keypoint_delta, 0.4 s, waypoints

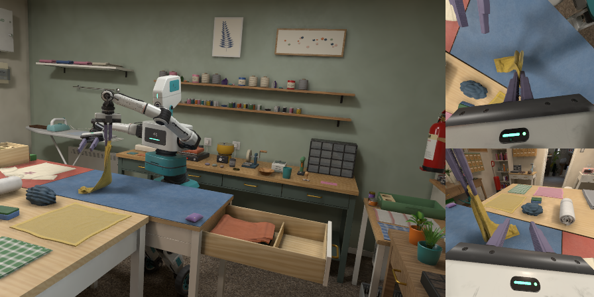R -761 377 1781, 8 37 -93, -99 17 -2, 56. L -602 318 1692, 1 100 0, 90 -1 43, 5. Base. Camera 724, 1 17 98, 100 -8 0

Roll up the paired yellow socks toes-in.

R557511493558440521565421473 L500500500496499499504499503
